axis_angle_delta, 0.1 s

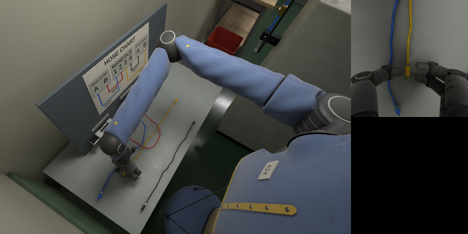R 589 74 24, -1 1 -100, -100 3 1, 22, tips 0 -23 158, 15 21 160, -15 21 160. Base. Camera 383 207 1011, 13 -49 -86, -86 -49 15

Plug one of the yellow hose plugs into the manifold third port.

position: 0.0 0.0 -0.1; rotation: 0.11 0.11 0.99 0.5; gripper: 2.2; index: 0.0 0.0 0.0; middle: 0.0 0.0 0.0
base: 0.0 0.0 0.0
